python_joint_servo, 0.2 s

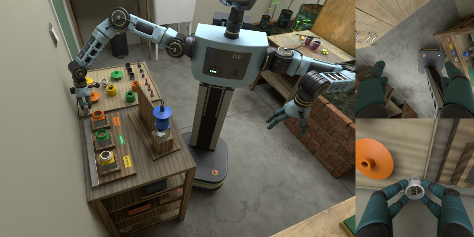R joints 8 113 -62 80 -49 43 100, 256 -692 886, 7 -8 -99, 77 64 0, 25, tips 19 -20 131, 19 21 131, -19 20 131, -19 -20 131. L joints 90 80 -72 133 -78 103 -36, 341 277 1069, 0 0 -100, 0 -100 0, 112, tips 19 66 131, 19 -66 131, -19 -66 131, -19 66 131. Torso joints 718. Base. Camera 984 -88 1708, -67 -9 -74, -19 98 5
right.servo_j([0.147, 1.966, -1.074, 1.389, -0.858, 0.758, 1.741])
right.gripper.move(0.025)
right.move_thumb(0.019, -0.020, 0.131)
right.move_index(0.019, 0.021, 0.131)
right.move_middle(-0.019, 0.020, 0.131)
right.move_ring(-0.019, -0.020, 0.131)
left.servo_j([1.568, 1.393, -1.254, 2.318, -1.354, 1.801, -0.621])
left.gripper.move(0.112)
left.move_thumb(0.019, 0.066, 0.131)
left.move_index(0.019, -0.066, 0.131)
left.move_middle(-0.019, -0.066, 0.131)
left.move_ring(-0.019, 0.066, 0.131)
torso.move(0.718)
base.move(0.000, 0.000, 0.000)

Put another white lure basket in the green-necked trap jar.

right.servo_j([0.143, 1.960, -1.073, 1.388, -0.862, 0.753, 1.743])
right.gripper.move(0.003)
right.move_thumb(0.019, -0.011, 0.127)
right.move_index(0.019, 0.004, 0.125)
right.move_middle(-0.019, 0.004, 0.125)
right.move_ring(-0.019, -0.003, 0.124)
left.servo_j([1.568, 1.390, -1.255, 2.317, -1.354, 1.802, -0.619])
